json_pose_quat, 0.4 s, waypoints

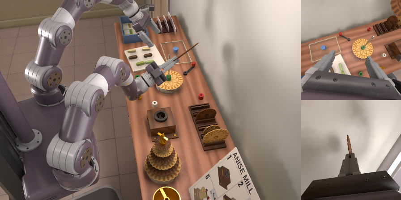R 574 117 267, 91 2 41, -27 76 59, 4. L 590 358 226, 46 -36 -81, -69 -72 -8, 94. Base. Camera 96 -701 1035, 27 63 -73, 90 -43 -3
{"right": {"position": [0.574, 0.117, 0.267], "rotation": [0.785, 0.182, 0.514, 0.295], "gripper": 0.004}, "left": {"position": [0.590, 0.358, 0.226], "rotation": [0.078, 0.877, -0.368, 0.297], "gripper": 0.094}, "base": [0.000, 0.000, 0.000]}

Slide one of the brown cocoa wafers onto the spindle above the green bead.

{"right": {"position": [0.581, 0.133, 0.278], "rotation": [0.820, 0.043, 0.518, 0.240], "gripper": 0.007}}
